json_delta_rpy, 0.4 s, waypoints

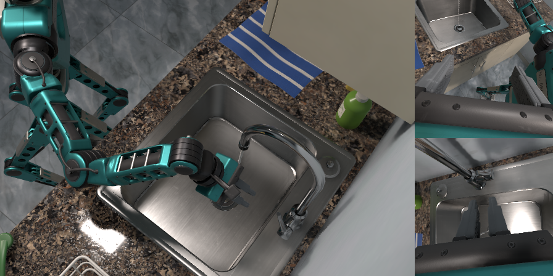R 528 -619 1101, 63 -21 -75, -60 -75 -29, 18. L 343 60 1240, 1 -82 -57, -99 -8 9, 94. Camera 344 -960 2107, 11 44 -89, 99 -13 5

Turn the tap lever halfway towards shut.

{"right": {"position": {"x": -19.9, "y": 2.1, "z": 23.4}, "rotation": {"roll": 0.0, "pitch": -0.6, "yaw": -0.1}, "grip": 0.81}, "left": {"position": {"x": 0.3, "y": -0.1, "z": -0.1}}}
